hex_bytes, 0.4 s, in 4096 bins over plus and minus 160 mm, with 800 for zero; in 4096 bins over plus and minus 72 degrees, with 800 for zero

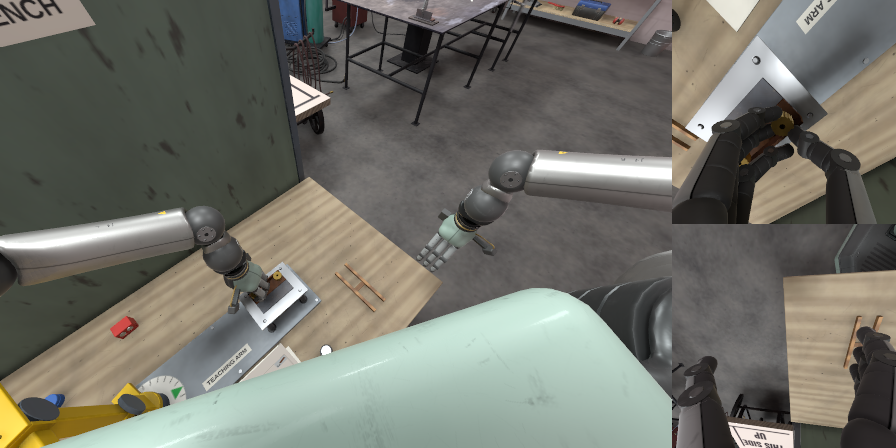R 313 620 354, 3 99 17, -70 14 -70, 126, tips 0 -86 138, 23 85 140, 0 85 140, -23 84 140. L -237 698 240, 1 100 0, -100 1 8, 13, tips 0 13 143, 23 -11 146, 0 -17 146, -23 6 140. Base. Camera 836, 0 83 56, 100 0 0

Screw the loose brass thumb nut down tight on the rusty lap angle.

8008008008008008000008008008008008008008008008008008008007FE7CF7FB8047FCAE3FFF800800800800800800800800800800800800800800800
